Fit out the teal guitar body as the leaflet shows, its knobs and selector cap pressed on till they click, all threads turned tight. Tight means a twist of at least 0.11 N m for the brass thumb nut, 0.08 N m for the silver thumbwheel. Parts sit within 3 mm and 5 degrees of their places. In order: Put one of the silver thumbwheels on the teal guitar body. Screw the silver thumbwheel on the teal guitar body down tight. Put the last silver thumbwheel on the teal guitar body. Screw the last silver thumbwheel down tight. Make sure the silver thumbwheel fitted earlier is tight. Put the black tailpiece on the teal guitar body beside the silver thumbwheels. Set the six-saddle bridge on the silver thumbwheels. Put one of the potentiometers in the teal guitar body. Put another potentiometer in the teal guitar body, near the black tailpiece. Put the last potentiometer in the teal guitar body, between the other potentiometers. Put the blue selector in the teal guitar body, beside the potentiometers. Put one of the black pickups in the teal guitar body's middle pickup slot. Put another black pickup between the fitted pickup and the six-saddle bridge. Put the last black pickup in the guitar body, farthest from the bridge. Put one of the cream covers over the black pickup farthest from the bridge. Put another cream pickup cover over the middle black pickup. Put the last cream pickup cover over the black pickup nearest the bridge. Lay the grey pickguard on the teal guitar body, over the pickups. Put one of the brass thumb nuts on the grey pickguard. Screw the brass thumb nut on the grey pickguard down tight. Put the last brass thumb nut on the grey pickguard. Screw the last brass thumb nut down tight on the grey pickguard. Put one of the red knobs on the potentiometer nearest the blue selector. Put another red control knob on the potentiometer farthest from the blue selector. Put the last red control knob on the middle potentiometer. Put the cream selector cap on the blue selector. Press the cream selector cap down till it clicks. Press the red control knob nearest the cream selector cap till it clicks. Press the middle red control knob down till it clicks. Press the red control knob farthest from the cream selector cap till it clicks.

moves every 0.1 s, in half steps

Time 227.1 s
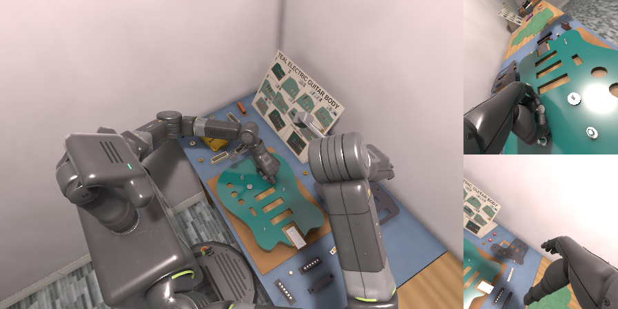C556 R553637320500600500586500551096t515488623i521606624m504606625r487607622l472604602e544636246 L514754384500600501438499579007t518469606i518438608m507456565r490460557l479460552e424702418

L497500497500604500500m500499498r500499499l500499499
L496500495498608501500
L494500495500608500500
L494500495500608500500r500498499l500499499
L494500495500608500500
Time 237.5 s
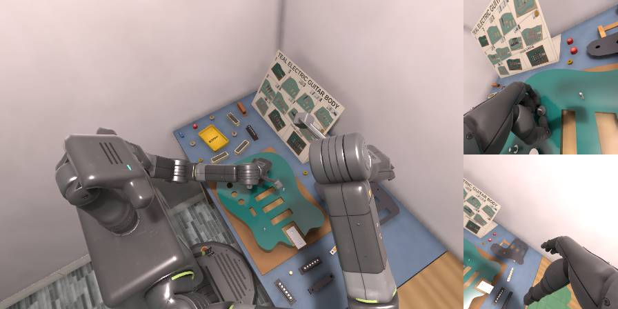C556 R553637320500600500586500551096t515488623i521606624m504606625r487607622l472604602e544636246 L512754384500600499454500411016t517475606i517431607m506456574r490459566l478461559e428730382

hold
hold
hold
hold
Lt500496500i500503500
Lt500495500i500504500
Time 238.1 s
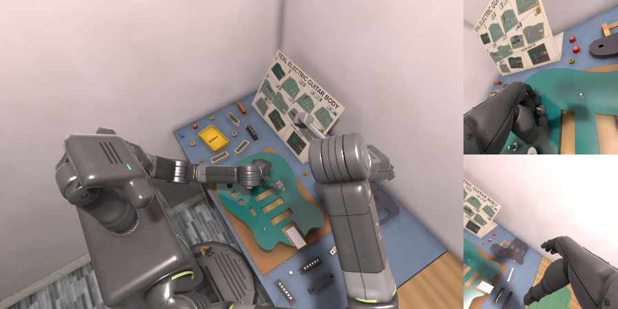C556 R553637320500600500586500551096t515488623i521606624m504606625r487607622l472604602e544636246 L512754384500600500458500409014t517473606i517433607m506456574r490459566l478461559e429730382

Li500505501
Li500505500
Li501505500
Lt500501500i501503500
Lt500499498i501504498m500500499r500500499
Lt501493496i502509495m500500497r500500497l501500498
Lt501487494i502513492
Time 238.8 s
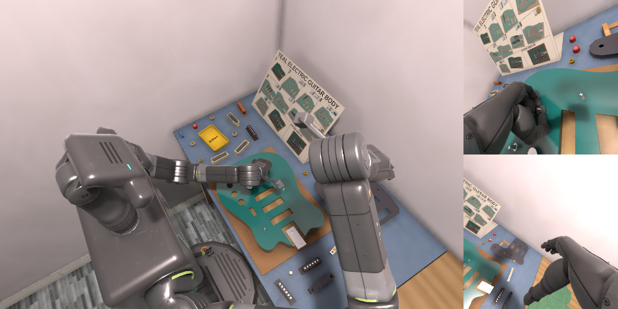C556 R553637320500600500586500551096t515488623i521606624m504606625r487607622l472604602e544636246 L512754384500600500458500409007t517470605i518438608m506456573r490459565l479461559e429730382

Lm500500497r500500497l501500497
Lt501486494i502515492m500500497r500500497
Lm500500497l500500498
Lm500500497r500500497l500500498
Lm500500497r500500497l500500498
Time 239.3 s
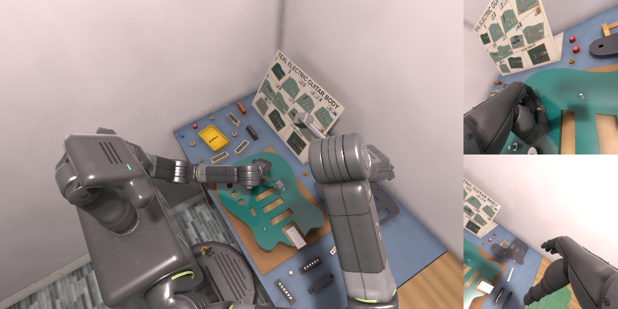C556 R553637320500600500586500551096t515488623i521606624m504606625r487607622l472604602e544636246 L512754384500600500458500409006t518469606i518438608m506456568r490460560l479460555e429730382

hold
L498498501500504500500m500500497r500499497l500499498
L498498501500512500500
L498500501502526499500m500500497l500499498
L498500501502546499500
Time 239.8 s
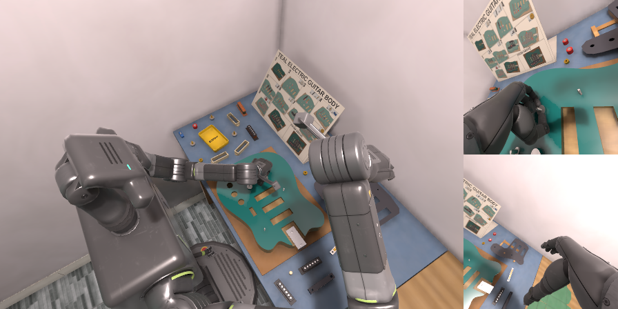C556 R553637320500600500586500551096t515488623i521606624m504606625r487607622l472604602e544636246 L512754384500600500445500416006t518468606i518438608m506456564r491459557l478459552e427729384

L501500502500576500500t501487494m500499498r499499499l500499499
L501500502498600501500e444460589
L501500502498610501500
L500500500500612500500
L499500498499610498500
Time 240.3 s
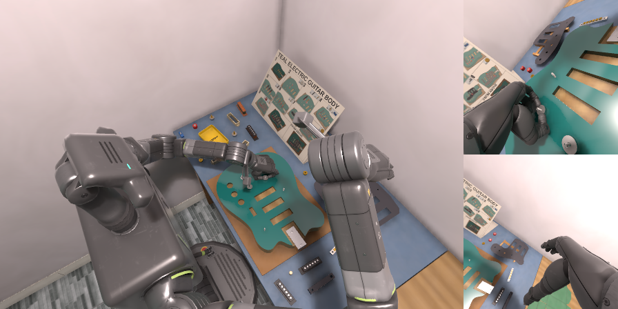C556 R553637320500600500586500551096t515488623i521606624m504606625r487607622l472604602e544636246 L513754385499600501400499494007t518468606i518438608m506455562r490458556l478458551e415718405

L499500498497606499500
L499500496498602501500
L497500497500600500500
L497500497499600498500
L497500497498604501500
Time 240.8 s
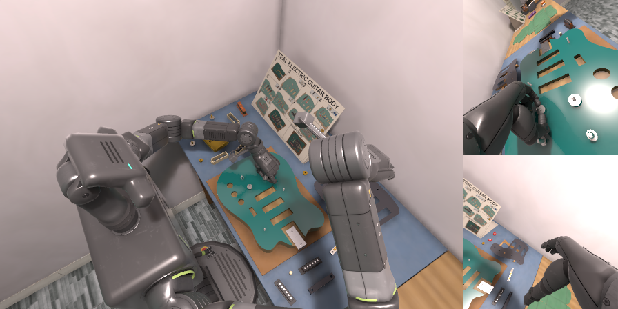C556 R553637320500600500586500551096t515488623i521606624m504606625r487607622l472604602e544636246 L514754384500600501436500577007t518468606i518438608m506455562r490458556l478458551e422705416

L496500495498598501500
L494500495498584501500
L492500496500556500500
L493500498500524500500
hold
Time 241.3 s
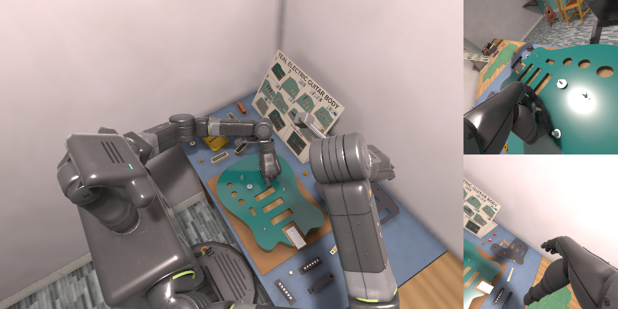C556 R553637320500600500586500551096t515488623i521606624m504606625r487607622l472604602e544636246 L514754384501600500482500598007t520469606i518438608m506455562r490458556l478458551e436702413

L493500498
L493500498501502502500
L493500498501512502500
L493500498500526500500
L493500498500536500500t498487494i503516491r500499499
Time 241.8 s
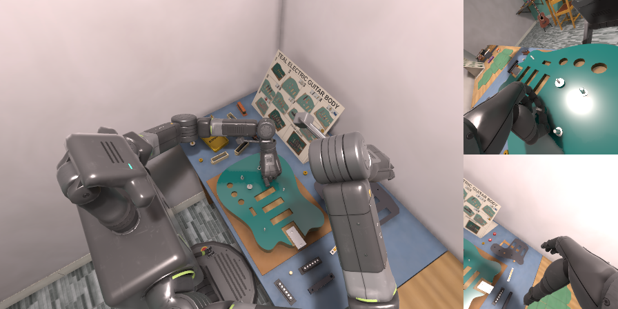C556 R553637320500600500586500551096t515488623i521606624m504606625r487607622l472604602e544636246 L514754384501600500490500600007t520469606i518438608m506455562r490458556l478458551e439702412

L493500498501538502500
L493500498501530502500
hold
hold
L496502499501504502500
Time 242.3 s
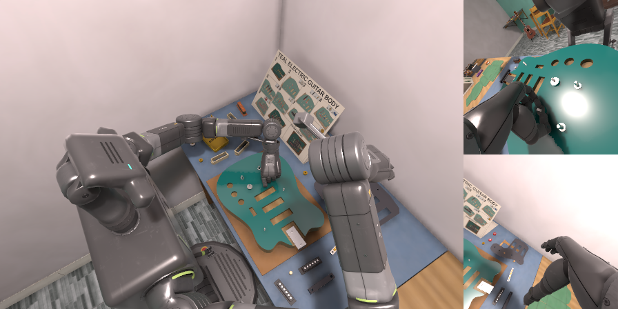C556 R553637320500600500586500551096t515488623i521606624m504606625r487607622l472604602e544636246 L514754383500600500509500600008t521469607i518438609m506455562r490457556l478458551e444700411

L496502499501518502500
L494502500500532500500
L496502499500538500500
L497502499500536500500
L497502499501524502500
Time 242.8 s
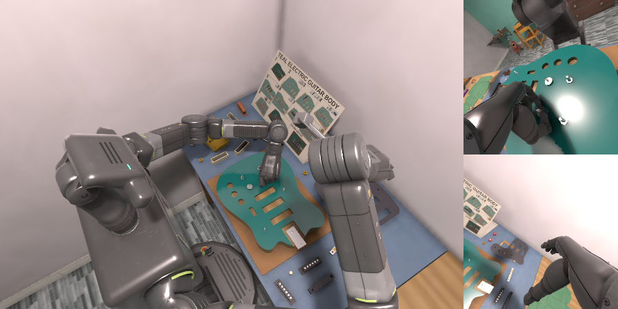C556 R553637320500600500586500551096t515488623i521606624m504606625r487607622l472604602e544636246 L513754383500600500535500594008t522469607i518438609m506455562r490457556l478458551e450698408

hold
Lt494486493i503516490
L498502501500502500500
hold
L501500497i497513492
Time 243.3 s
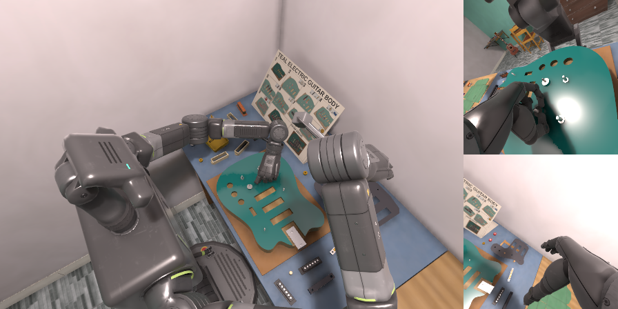C556 R553637321500600500586500551096t515488623i521606624m504606625r487607622l472604602e544636246 L512754384500600500537500593003t517467606i525443606m506455562r490457556l478458551e450698408

Lt499490495i495510494
Lt501497499i498503499
Lt502502501i501499501
Lt502504501i504497501
Lt500505501i502496501
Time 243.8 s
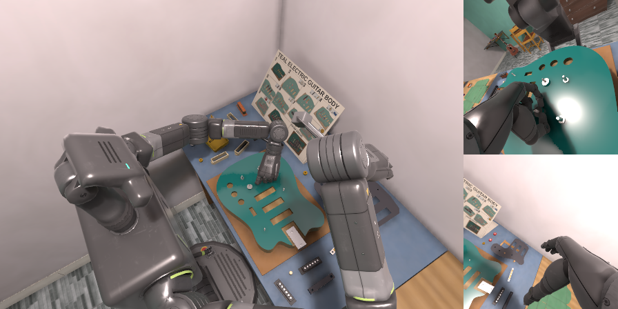C556 R553637320500600500586500551096t515488623i521606624m504606625r487607622l472604602e544636246 L513754384500600500537500593006t519469606i524440608m506455562r490457556l478458551e450698408

Lt499504500i502497500
Lt498507500i500493500m500501503r500501502l500501502
Lt498507500i496491500m500501506r500501503l501502503
Lt499504500i494493500r500500505l501502505
Lt500499500i494498500m500500506r500500505l500501503
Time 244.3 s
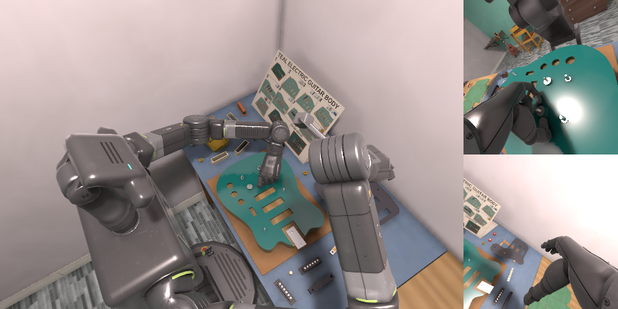C556 R553637320500600500586500551096t515488623i521606624m504606625r487607622l472604602e544636246 L514754383500600500537500593018t517477606i522431608m506456567r490458559l479460554e451698407

Lt500498500m500500506r500501503l500500502
Li498501500m500500505r500500502l500500502
Li498500500r500500502
L497496499r500500502
L497494499i499500500m500500501r500500502l500500502
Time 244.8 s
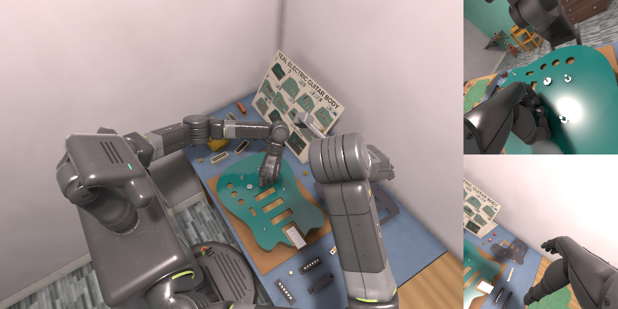C556 R553637320500600500586500551096t515488623i521606624m504606625r487607622l472604602e544636246 L513754383500600500537500593016t517475606i517431608m506456573r490459563l478461557e451698407

L498492501r500500502
L498488501
L497482499500496500500r500501501l501500501e497490509
L496476499500490500500r500501501
L493470498500476500500
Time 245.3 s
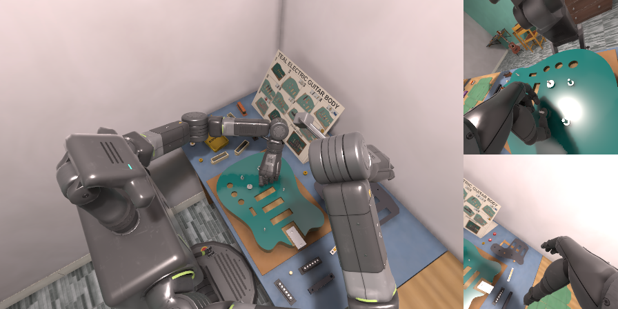C556 R553637320500600500586500551096t515488623i521606624m504606625r487607622l472604602e544636246 L513750383499600500532500595016t517475606i517431608m506456574r490459566l479461559e450696409

L488468495500458500500
L483470493500438500500
L481476493500424500500
L481482492499416498500
L478486490499410498500
